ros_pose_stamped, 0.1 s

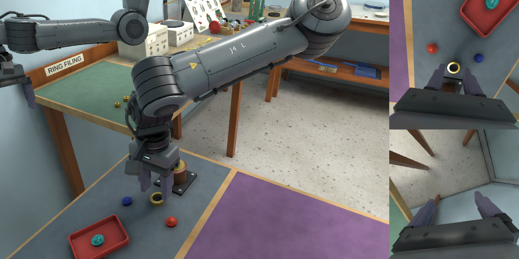R 479 -460 98, 13 10 -99, 99 -12 12, 94. L 494 31 42, 3 -1 -100, 2 -100 1, 45. Base. Camera 855 318 515, -73 -39 -57, -47 88 1
right_pose: {position: {x: 0.4790, y: -0.4603, z: 0.0982}, orientation: {x: 0.744, y: 0.663, z: 0.083, w: 0.004}}
right_gripper: {position: 0.0940}
left_pose: {position: {x: 0.4941, y: 0.0313, z: 0.0423}, orientation: {x: 1.000, y: 0.010, z: 0.015, w: 0.004}}
left_gripper: {position: 0.0448}
base: {forward: 0.0000, left: 0.0000, turn_left: 0.000}

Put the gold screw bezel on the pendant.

right_pose: {position: {x: 0.4789, y: -0.4603, z: 0.0982}, orientation: {x: 0.744, y: 0.663, z: 0.083, w: 0.004}}
left_pose: {position: {x: 0.4938, y: 0.0320, z: 0.0337}, orientation: {x: 1.000, y: 0.023, z: 0.004, w: 0.001}}
base: {forward: 0.0000, left: 0.0001, turn_left: 0.000}
